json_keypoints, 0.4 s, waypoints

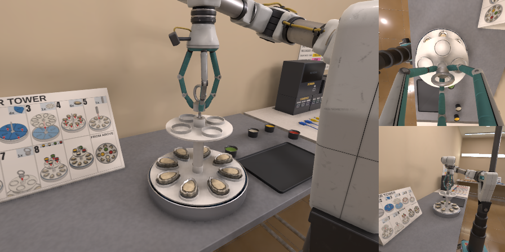R 381 -47 1086, 1 -1 -100, 76 -65 1, 26, tips 0 -19 198, 18 11 199, -16 9 199. Base. Camera 14 366 1253, 65 -66 -38, -71 -71 1
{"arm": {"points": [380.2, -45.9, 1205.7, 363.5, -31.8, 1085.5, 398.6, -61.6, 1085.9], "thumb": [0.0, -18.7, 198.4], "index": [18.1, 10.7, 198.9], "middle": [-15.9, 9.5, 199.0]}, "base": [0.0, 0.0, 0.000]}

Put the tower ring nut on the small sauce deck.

{"arm": {"points": [377.7, -46.8, 1185.6, 368.1, -37.7, 1065.3, 391.2, -58.8, 1066.0], "thumb": [0.0, 0.0, 192.5], "index": [-8.7, -4.4, 187.1], "middle": [9.2, -3.6, 189.0]}}
